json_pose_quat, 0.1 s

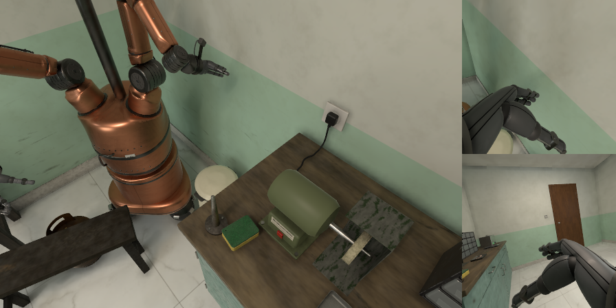R 602 -36 1005, 8 92 -38, 96 3 28, 81, tips 13 -10 103, 18 89 104, 3 90 105, -11 90 102. L 51 492 1042, -2 91 -41, 89 20 41, 81, tips 13 10 103, 18 -89 104, 3 -89 105, -11 -90 102. Camera 978 575 1626, -66 -5 -75, -5 100 -2
{"right": {"position": [0.602, -0.036, 1.005], "rotation": [0.312, -0.518, -0.648, -0.464], "gripper": 0.081, "thumb": [0.013, -0.010, 0.103], "index": [0.018, 0.089, 0.104], "middle": [0.003, 0.090, 0.105], "ring": [-0.011, 0.090, 0.102]}, "left": {"position": [0.051, 0.492, 1.042], "rotation": [0.290, -0.434, -0.717, -0.462], "gripper": 0.081, "thumb": [0.013, 0.010, 0.103], "index": [0.018, -0.089, 0.104], "middle": [0.003, -0.089, 0.105], "ring": [-0.011, -0.090, 0.102]}}

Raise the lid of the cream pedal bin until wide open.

{"right": {"position": [0.603, -0.034, 1.004]}, "left": {"position": [0.080, 0.485, 0.998], "rotation": [0.283, -0.379, -0.758, -0.450]}}
